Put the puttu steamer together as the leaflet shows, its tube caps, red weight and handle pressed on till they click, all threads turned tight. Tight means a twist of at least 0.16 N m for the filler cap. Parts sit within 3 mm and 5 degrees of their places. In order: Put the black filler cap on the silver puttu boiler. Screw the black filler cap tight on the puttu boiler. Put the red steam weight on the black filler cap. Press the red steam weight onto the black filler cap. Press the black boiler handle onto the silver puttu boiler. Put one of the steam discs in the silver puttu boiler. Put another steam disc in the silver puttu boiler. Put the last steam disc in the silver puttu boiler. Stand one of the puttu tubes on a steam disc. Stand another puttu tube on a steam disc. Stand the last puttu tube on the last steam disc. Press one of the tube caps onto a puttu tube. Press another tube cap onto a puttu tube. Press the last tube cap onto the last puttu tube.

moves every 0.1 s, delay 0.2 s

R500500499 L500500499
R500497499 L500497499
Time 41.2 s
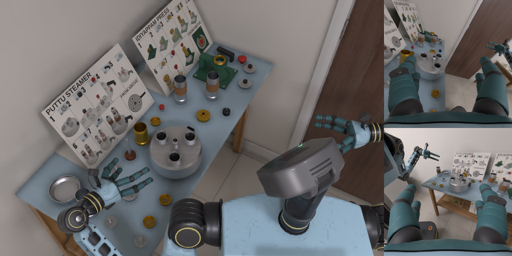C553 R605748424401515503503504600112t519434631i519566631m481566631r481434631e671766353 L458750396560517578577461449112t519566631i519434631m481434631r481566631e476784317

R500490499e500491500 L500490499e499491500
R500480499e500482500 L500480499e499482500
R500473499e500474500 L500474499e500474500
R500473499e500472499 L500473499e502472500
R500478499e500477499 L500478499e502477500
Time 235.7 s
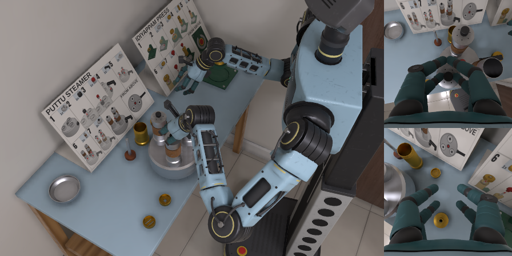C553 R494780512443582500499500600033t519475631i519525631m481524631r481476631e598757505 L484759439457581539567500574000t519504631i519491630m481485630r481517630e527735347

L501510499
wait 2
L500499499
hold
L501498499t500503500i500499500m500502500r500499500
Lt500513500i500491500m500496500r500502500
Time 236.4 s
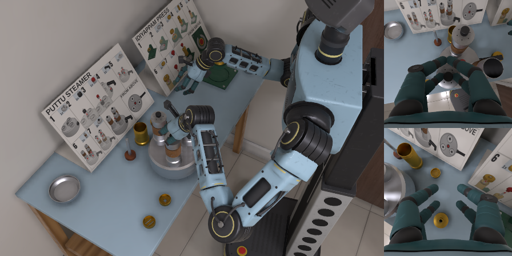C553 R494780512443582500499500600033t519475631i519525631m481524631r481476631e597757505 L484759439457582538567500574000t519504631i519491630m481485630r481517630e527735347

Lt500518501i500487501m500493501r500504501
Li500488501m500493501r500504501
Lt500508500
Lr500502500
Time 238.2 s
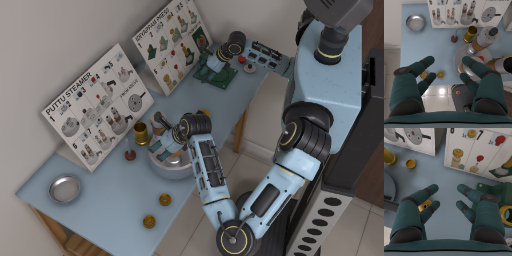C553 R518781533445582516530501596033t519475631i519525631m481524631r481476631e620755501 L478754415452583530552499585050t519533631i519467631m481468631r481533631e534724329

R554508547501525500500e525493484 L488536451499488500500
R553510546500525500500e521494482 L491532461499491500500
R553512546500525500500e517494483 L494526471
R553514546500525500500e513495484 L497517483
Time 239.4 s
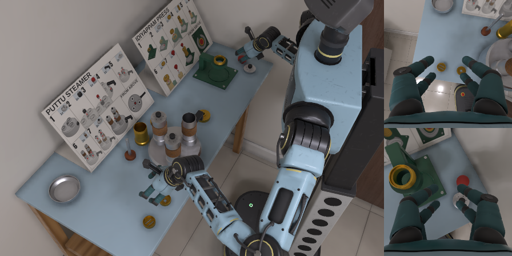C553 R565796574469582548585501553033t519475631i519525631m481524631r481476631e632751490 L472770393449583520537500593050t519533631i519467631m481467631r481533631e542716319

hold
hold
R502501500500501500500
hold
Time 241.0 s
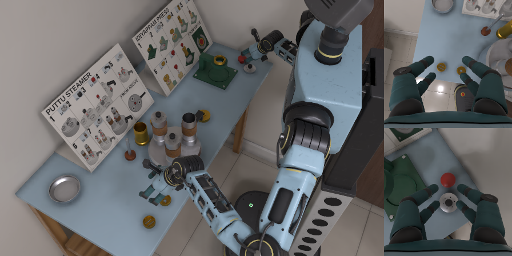C553 R570801578473582551588501547033t519475631i519525631m481524631r481476631e632751490 L472770393449583520537500593050t519533631i519467631m481467631r481533631e542716319

R501521500t500505500i500495500m500495500r500506500
R501519500
R501516499t500505500i500495500
R501511499t500505500i500495500m500495500r500506500
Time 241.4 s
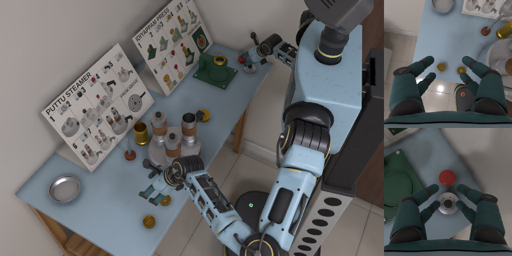C553 R570808579473582551588500547027t519479631i519522631m481521631r481479631e631752491 L472770393449583520537500593050t519533631i519467631m481467631r481533631e542716319

Rt500505500i500495500m500495500r500506500
Rt500505500i500495500m500495500r500506500
R501501500t500505500i500495500m500500501r500506500
Rt500505500i500495500m500501500r500501500
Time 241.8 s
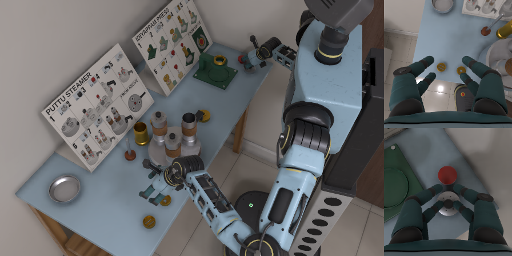C553 R570810578473582551588500547016t519484631i519516631m481517631r481484632e630752490 L472770393449583520537500593050t519533631i519467631m481467631r481533631e542716319

Rt500505500i500495500r500500499
Rt500505500i500495500
Rt500505500i500495500
Rt500506500i500495500
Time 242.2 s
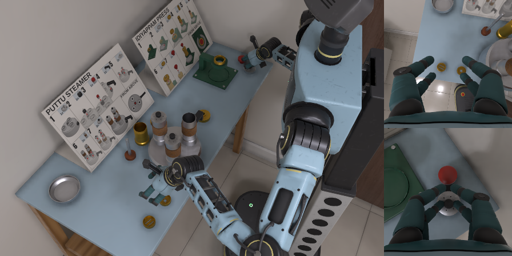C553 R570810578473582551588500547004t519490631i519511631m481518631r481485631e630752490 L471770393449583520537500593050t519533631i519467631m481467631r481533631e542716319

Rt500504500i500495500
Rt500503498i500495498m500494498r500506498
Rt500504497i500493496m500491497r500509497
Rt500502498i500496497m500494498r500506498
hold
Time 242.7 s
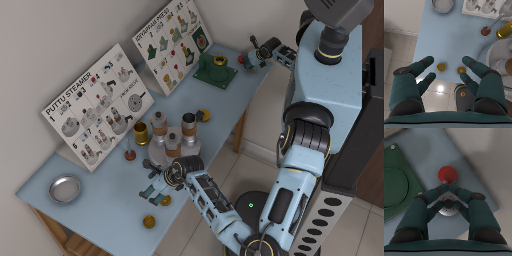C553 R570810578473582551588500547000t519494631i519507631m481517631r481485631e630752490 L472770393449583520537500593050t519533631i519467631m481467631r481533631e542716319

R501498500
R501491500
R500480500
R498464500
R493451498500499500500e507497505
R481444494500495500500
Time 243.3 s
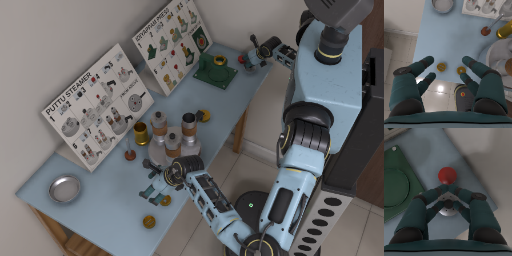C553 R570807578473582551588500547000t519494631i519507630m481517631r481485631e631752490 L472770393449583520537500593050t519533631i519467631m481467631r481533631e542716319

R469443489500490500500
R459445483500487500500
R453448477500484500500
R451451470500483501500t500501499i500497499e489502523
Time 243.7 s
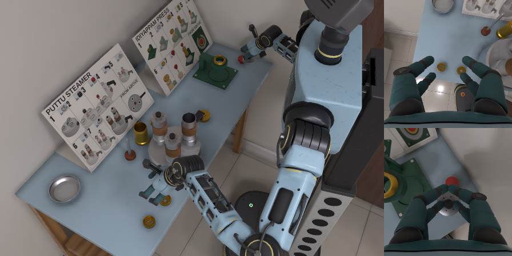C553 R564791576471582549586499552000t519494631i519507630m481517631r481485631e631752494 L472770393449583520537500593050t519533631i519467631m481467631r481533631e542716319

R451455464499482501500
R453458460499481501500
R454460456500480500500
R456463452500479500500t500503500
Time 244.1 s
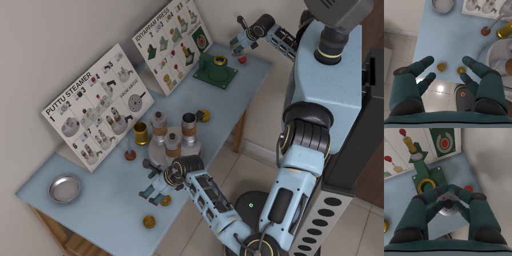C553 R548776567462582543575500566000t519494630i519507630m481517631r481485631e627752501 L471770393449583520537500593050t519533631i519467631m481467631r481533631e542716319

R457465449500479500500e478502522
R458468446499478501500e476502521
R460470443499478501500t500502499e473502520
R462472441499477500500e470502517
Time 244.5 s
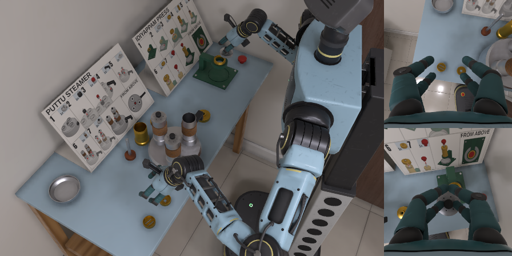C553 R534765553454582535560499580000t519494631i519507631m481517631r481485631e621753507 L471770393449583520537500593050t519533631i519467631m481467631r481533631e542716319

R464474439500477500500e467502515
R466476437500477500500e464502512
R468479435499478501500e463502509
R470481433499478501500
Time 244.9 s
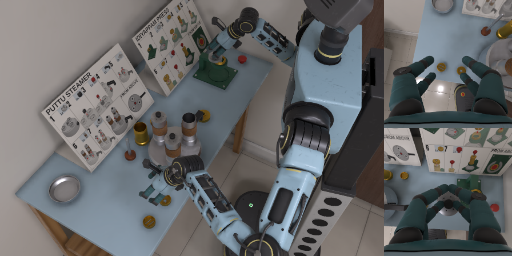C553 R522756535448582523540499592000t519494631i519507631m481517631r481485631e612754512 L471770393449583520537500593050t519533631i519467631m481467631r481533631e542716319

R472482432499478501500
R476484430499478500500
R479486429499479500500
R483489427499479500500
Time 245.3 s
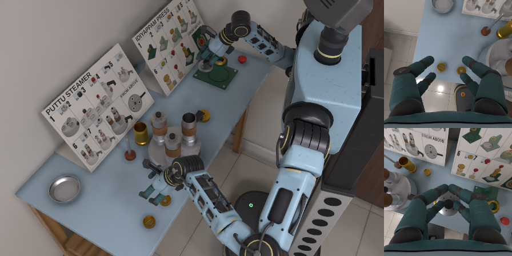C553 R512751514444582511518499598000t519494631i519507631m481517631r481485631e600755513 L471770393449583520537500593050t519533631i519467631m481467631r481533631e542716319

R487491426499480500500
R493494425500480501500
R499497425500481501500e479500482
R509501428499483501500e489501483
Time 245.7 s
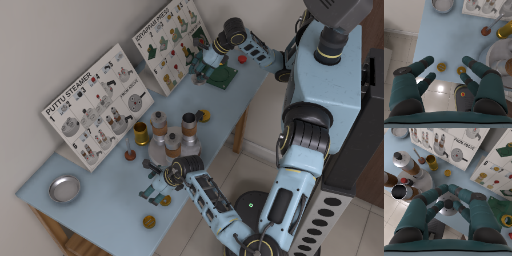C553 R506747492443582499497500600000t519494631i519507631m481517631r481485631e589755508 L471770393449583520537500593050t519533631i519467631m481467631r481533631e542716319

R517505434499485500500
R520509448499489500500
R519511463
R513509479499496500500
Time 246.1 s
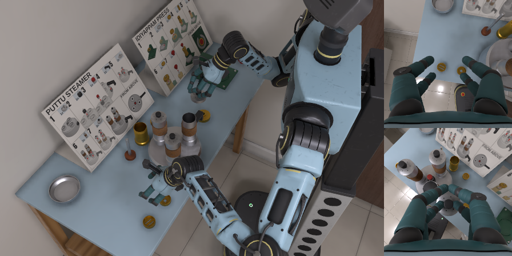C553 R508748470444582489480499598000t519494631i519507631m481517631r481485631e587756504 L471770393449583520537500593050t519533631i519467631m481467631r481533631e542716319

R508505490
R504502496
hold
hold
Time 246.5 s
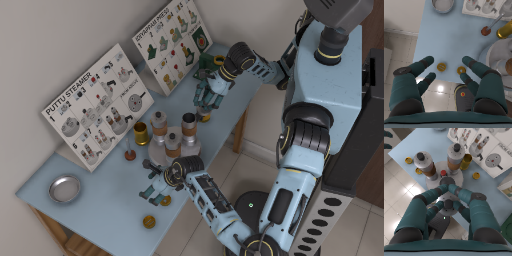C553 R511751462444582486476500597000t519494631i519507631m481517631r481485631e589756502 L472770393449583520537500593050t519533631i519467631m481467631r481533631e542716319

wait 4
R502499502
hold
hold
hold
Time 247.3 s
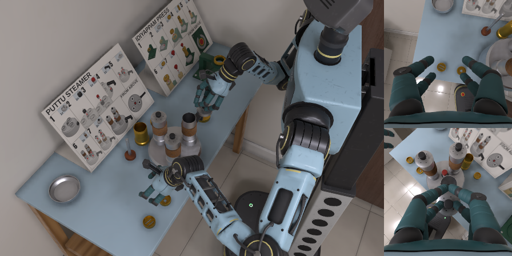C553 R512751462445582486476500597000t519494631i519507631m481517631r481485631e589756502 L471770393449583520537500593050t519533631i519467631m481467631r481533631e542716319

hold
R492501498
R483502496
R474503494
R469504493
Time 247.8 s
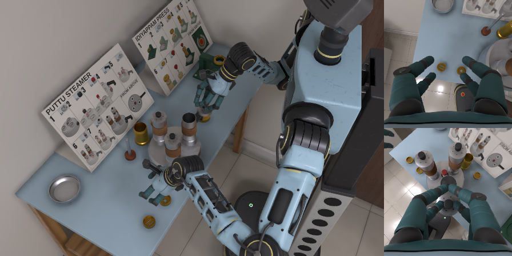C553 R511751462445582486476500597000t519494631i519507631m481517631r481485631e588756502 L472770393449583520537500593050t519533631i519467631m481467631r481533631e542716319

R471506493
R476509494
R485510496
R492511498
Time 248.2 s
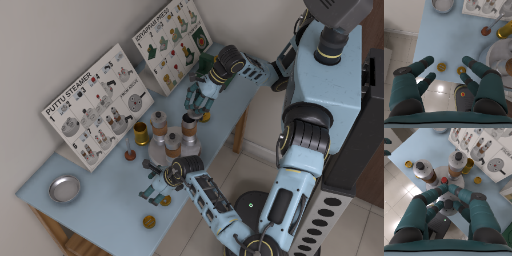C553 R501753460445582486476500597000t519494631i519507631m481517631r481485631e582755499 L471770393449583520537500593050t519533631i519467631m481467631r481533631e542716319

R498511500
R500511501
R501511501
R501511501
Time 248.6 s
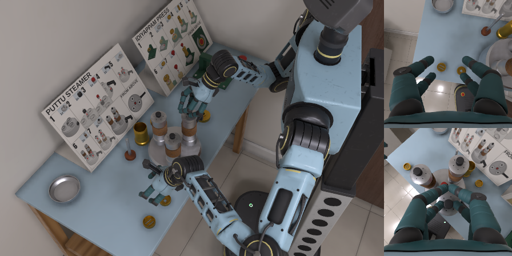C553 R498756459445582486476500597000t519494631i519507631m481517631r481485631e582755499 L471770393449583520537500593050t519533631i519467631m481467631r481533631e543716319

hold
hold
R502502501
hold
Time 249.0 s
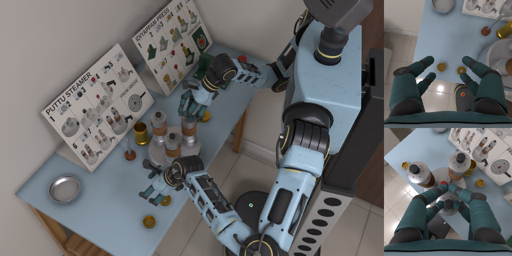C553 R498759459444582486475500597000t519494631i519507631m481517631r481485631e584756499 L471770393449583520537500593050t519533631i519467631m481467631r481533631e542716319

Rm500495499
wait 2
R501505501
R501507501
R501509501
R501510501
R501511501
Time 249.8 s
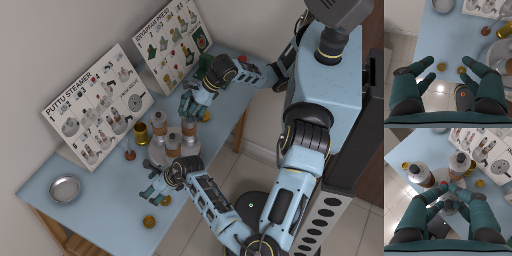C553 R498759459444582486475500597000t519494631i519507631m481517631r481485630e584756499 L472770393449583520537500593050t519533631i519467631m481467631r481533631e542716319

hold
hold
R501511501
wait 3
R501499501
R501498502m500495499r500504499
Rt500497500i500501499m500498500r500502500
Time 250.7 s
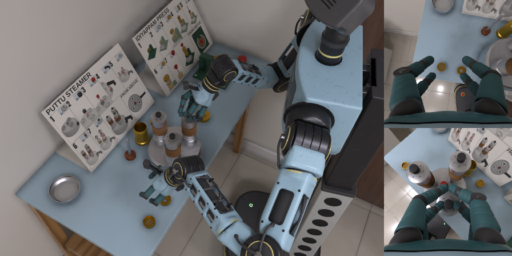C553 R498759459444582486475500597000t519494631i519507631m481517630r481485630e584756499 L472770393449583521537500593050t519533631i519467631m481467631r481533631e542716319

Rt500490500i500509500m500502500r500497500
Rt500485501i500514501m500505501r500494501
Ri500513501m500505501r500493501
Rt500492500m500504500r500495500
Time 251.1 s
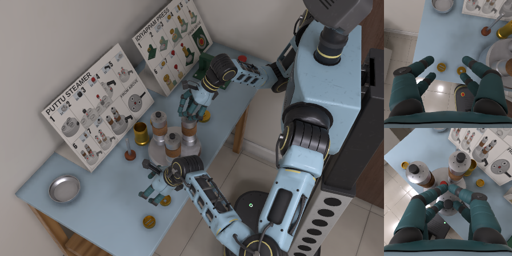C553 R498759459445582486475500597007t519489631i519511630m481518631r481483631e584756499 L471770393449583520537500593050t519533631i519467631m481467631r481533631e542716319

Rm500502500
Rr500499500 L501500501
hold
hold
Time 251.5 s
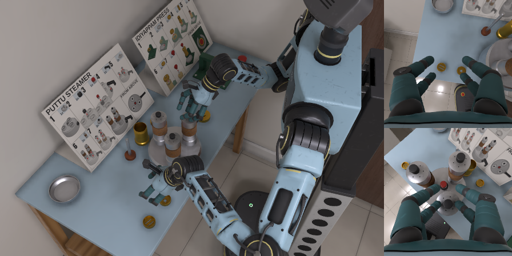C553 R498759459445582486476500597028t519478631i519522631m481522631r481478631e584756499 L471770393449583520537500593050t519533631i519467631m481467631r481533631e542716319

R502490502
R501479505
R499467518500502500500
R497462533500504500500t500494500i500506500m500506500r500494500
R496466549500507500500t500484500i500516500m500516500r500484500
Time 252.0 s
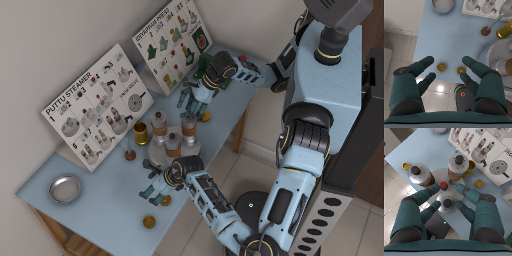C553 R498754461444582486476500597028t519478631i519522631m481522631r481478631e582755499 L471770393449583520537500593050t519533631i519467631m481467631r481533631e542716319

R495474562500508500500r500485500
R495486569500509500500e499495524
R495496573501510499500e506496527
R495508573501510499500
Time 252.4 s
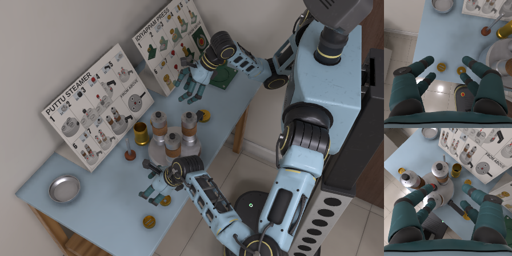C553 R496745477444582490483501599057t519463631i519536631m481536631r481464631e579753503 L471770393449583521537500593050t519533631i519467631m481467631r481533631e542716319

R494517571501510500500
R495527566500509500500
R496533558500508500500
R498535545501507500500
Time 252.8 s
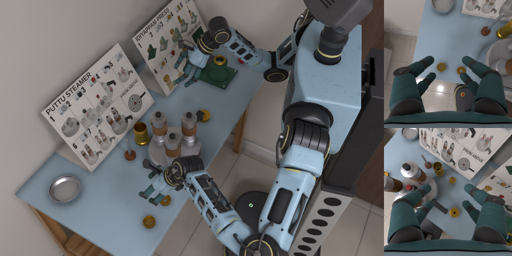C553 R494749499444583495493501600059t519462631i519538631m481537631r481462631e583753510 L471770393449583521537500593050t519533631i519467631m481467631r481533631e543716319

R499531531
R500522518
hold
hold
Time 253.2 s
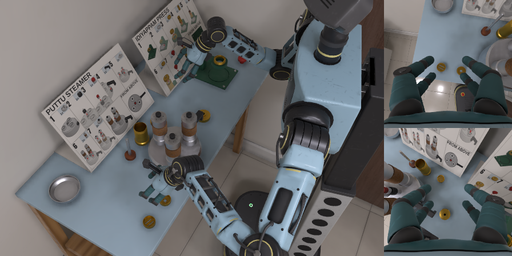C553 R493759511444583499499500600059t519462631i519538631m481538631r481462631e590754512 L471770393449583520537500593050t519533631i519467631m481467631r481533631e543716319

hold
hold
hold
hold
hold
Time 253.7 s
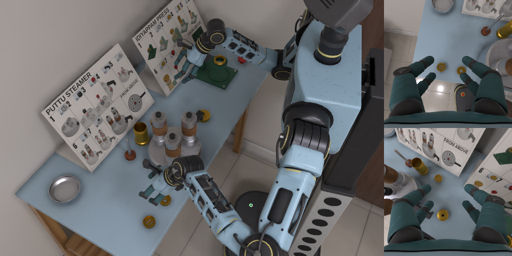C553 R493760512444583500499500600059t519462631i519538631m481538631r481462631e590754512 L471770393449583520537500593050t519533631i519467631m481467631r481533631e542716319

R501499499
hold
hold
hold
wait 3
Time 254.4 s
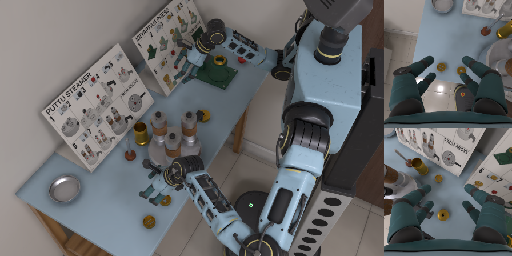C553 R493760512444583500499500600059t519462631i519538631m481538631r481462631e590754512 L471770393449583520537500593050t519533631i519467631m481467631r481533631e542716319

hold
hold
hold
hold
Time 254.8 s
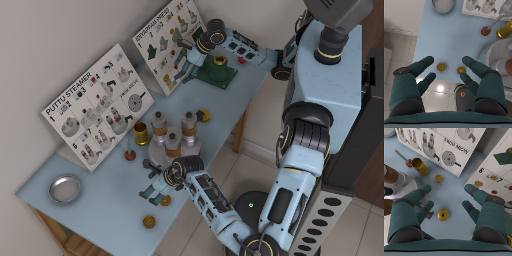C553 R493760511444583500499500600059t519462631i519538631m481538631r481462631e590754512 L471770393449583520537500593050t519533631i519467631m481467631r481533631e542716319

done
